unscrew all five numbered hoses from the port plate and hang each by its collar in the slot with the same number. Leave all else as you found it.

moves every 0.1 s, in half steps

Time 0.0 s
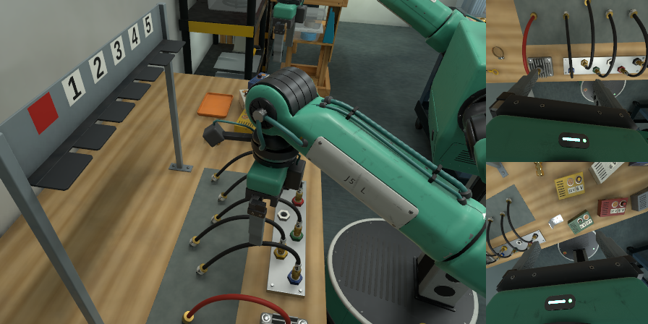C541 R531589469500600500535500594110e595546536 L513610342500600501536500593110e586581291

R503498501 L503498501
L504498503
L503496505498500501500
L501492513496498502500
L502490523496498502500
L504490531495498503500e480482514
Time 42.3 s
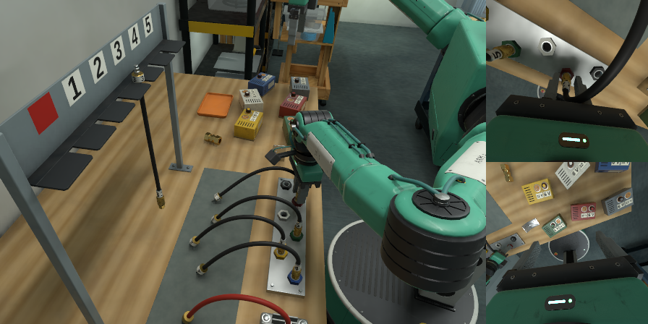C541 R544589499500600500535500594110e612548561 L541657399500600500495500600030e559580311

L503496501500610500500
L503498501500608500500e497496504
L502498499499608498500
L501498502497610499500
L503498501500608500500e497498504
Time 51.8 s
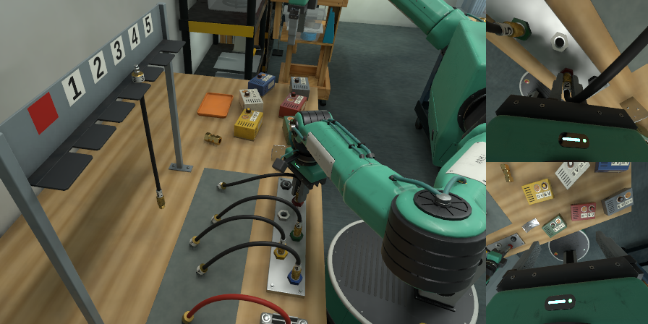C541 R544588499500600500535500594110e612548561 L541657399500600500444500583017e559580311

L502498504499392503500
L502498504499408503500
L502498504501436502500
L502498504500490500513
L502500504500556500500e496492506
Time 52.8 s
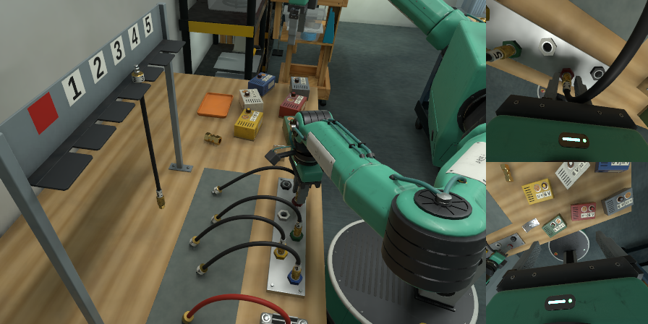C541 R544588499500600500535500594110e612548561 L541657399500600500485500599030e559580311

L502498504499610498500
L503498501497610499500e495496503
L503498501500608500500
L503498501500608500500
L502500499500608500500e499496503
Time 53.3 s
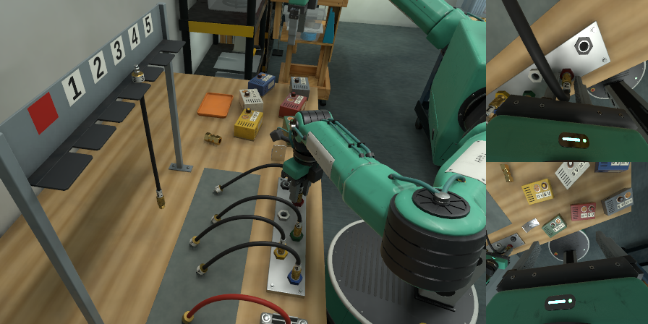C541 R544588499500600500535500594110e612548561 L541657399500600500584500554030e559580311

L503498501500610500500
L503496501500610500500
L503498501497594499500e495496503
L503498501498562501500
L501498502500510500470
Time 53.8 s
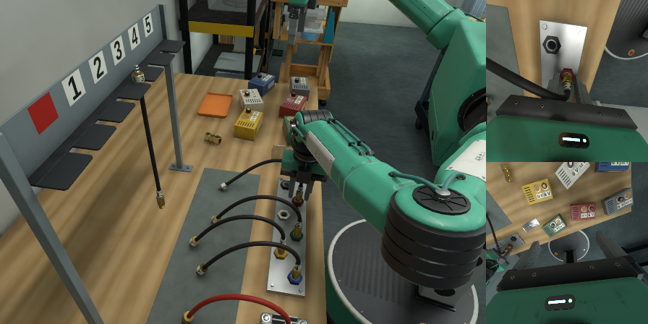C541 R544588499500600500535500594110e612548561 L541657399500600500598500479030e559579311

L503498501500444500500
L503498501501404502500e499496503
L501498502501392502500
L501498502498390501500
L503498501499390503500
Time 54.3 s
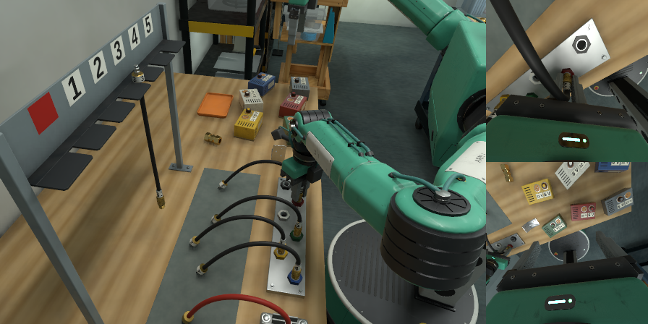C541 R543588499500600500535500594110e612549561 L541657399501600500576500565017e559580311

L503498501501392502500e499498503
L503498501501392502500
L503498501499390503500
L504498503499390503500e495500504
L504496503499406503500
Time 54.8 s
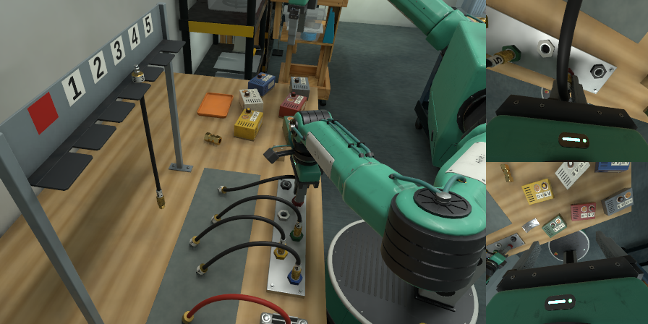C541 R543588499500600500535500594110e612549561 L541657399500600500484500599017e559580311

L504492503499438503500
L504490503500466500500
L504492503502486499500
hold
hold
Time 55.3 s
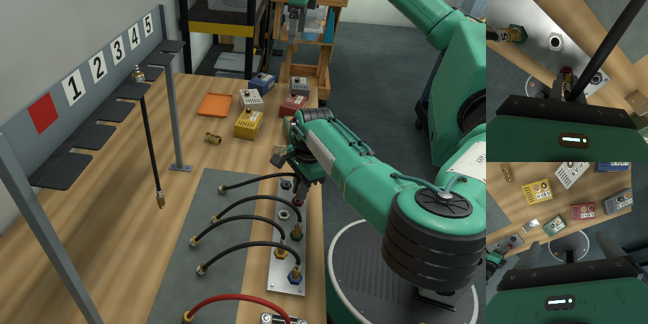C541 R544588499500600500535500594110e612549561 L541656399501600500462500593017e559580311

hold
hold
L500498500
hold
hold
hold
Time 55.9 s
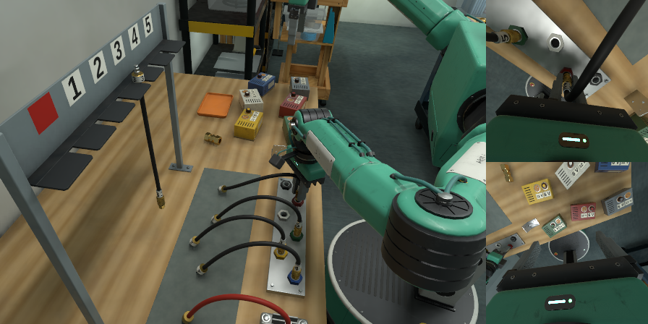C541 R543588499500600500535500594110e612549561 L541656399501600500462500593017e560580311

L503490501500514500500
L497484504496528502500
L475488518484520503500e458472553
L455498532469506504500
L459516530462502504500
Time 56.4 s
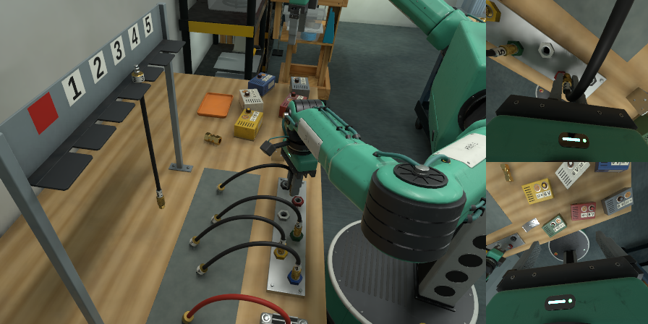C541 R544588499500600500535500594110e612548561 L536655403499599488475511596017e551575321

L476530515466500507500
L492524502478500506500
L502510499492500502513
L504506498500500500500
hold
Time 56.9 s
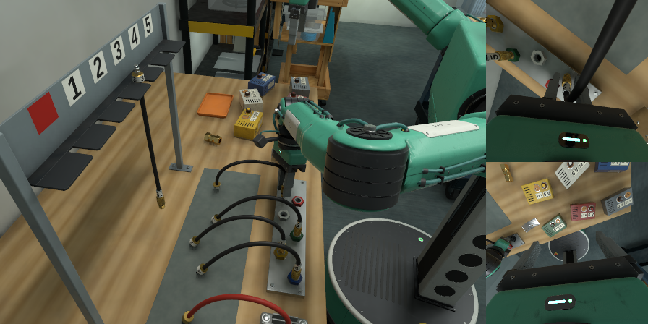C541 R544588499500600500535500594110e612548561 L532659405496596471474527593029e544574334

L502502499
hold
hold
hold
hold
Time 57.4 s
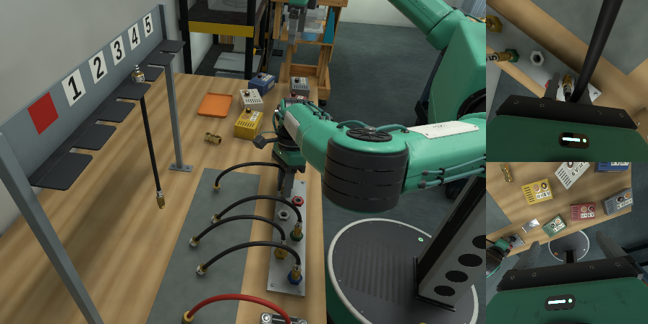C541 R544588500500600500535500594110e612549561 L532660404496596471475527593030e544575334

L509466514500500500515
L511434528
L508422536503502501500
L496428535504502500515e499466516
L462442533511502499500e501474511
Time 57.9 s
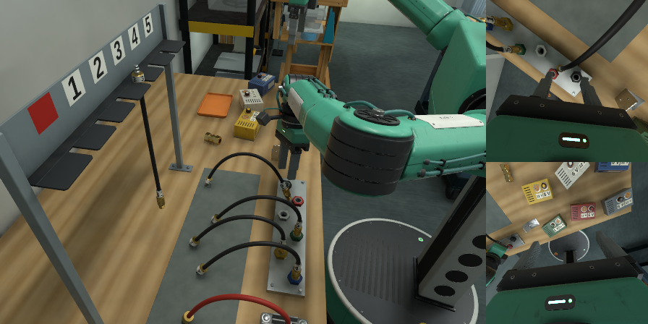C541 R544588500500600500535500594110e612548561 L533645411495596473475525594060e544568337

L428458531516502501500e501490502
L412470528520504504500e498506501
L407478523520504504500e496508502
L404486512516504506500e495510504
L402494502512504507500e494510507
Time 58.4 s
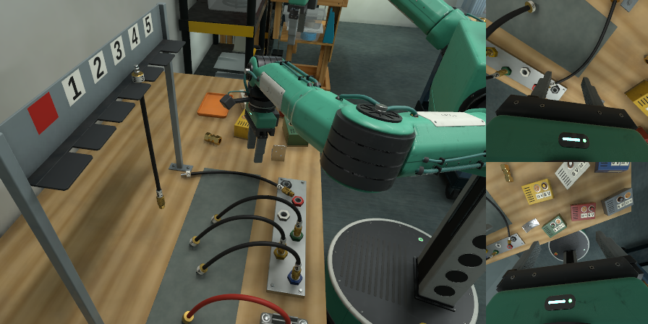C541 R543588499500600500535500594110e612548561 L512638418493599487477511597060e544568337

L401502496510504507500
L400508489508502507500
L403510486506502508500
L410510487506502508500
L446506492
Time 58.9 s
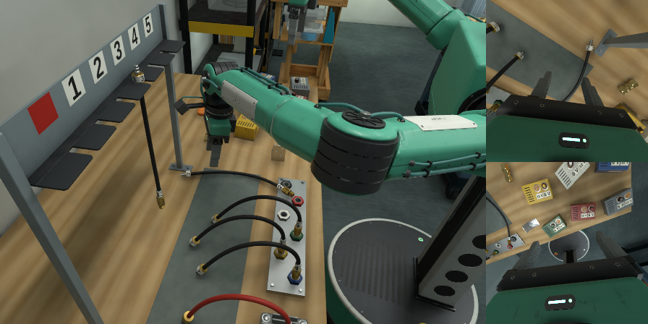C541 R543588499500600500535500594110e612548561 L484639415487599496480502598060e541572340

L484500499e496498511
L500496500
hold
L499504503502500504473
L478530519507502514500
